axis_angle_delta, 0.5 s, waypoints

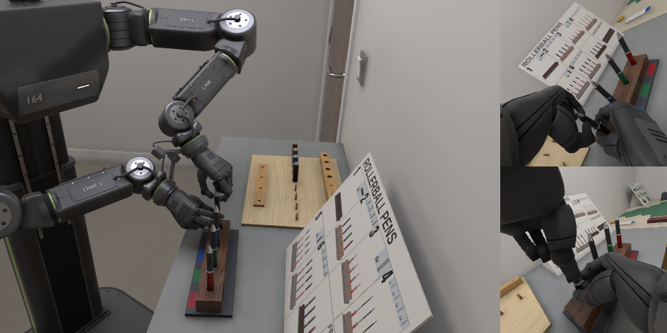R 468 122 72, 49 69 -53, 81 -58 0, 7, tips 13 29 105, 21 48 105, 6 50 105, -9 36 47, -18 35 43. L 467 123 117, 7 5 -100, -99 -7 -8, 6, tips 15 -26 90, 15 -52 92, 6 -37 62, -8 -34 56, -18 -33 50. Base. Camera 977 -480 616, -51 73 -46, 81 58 2

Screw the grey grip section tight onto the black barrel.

right position: -0.1 -0.1 0.0; rotation: 0.63 -0.77 -0.09 0.1; gripper: 0.0; thumb: 0.1 1.7 -0.6; index: -0.3 -0.9 -0.3; middle: -0.1 -0.8 -0.4; ring: 0.0 -0.1 -0.1; little: 0.0 0.0 0.0
left position: 0.0 0.0 0.0; gripper: 0.1; thumb: 0.0 -0.5 0.0; index: 0.0 0.3 -0.2; middle: 0.0 0.0 0.0; ring: 0.0 0.0 0.0; little: 0.0 0.0 0.0
base: 0.0 0.0 0.0
